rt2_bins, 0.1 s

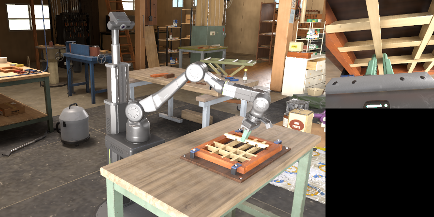R 631 266 63, -34 -3 -94, 11 -99 0, 13. Base. Camera 1544 -1032 670, -74 61 -28, 63 77 1

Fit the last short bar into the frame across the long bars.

0 128 128 126 127 128 128 255 128 128 128
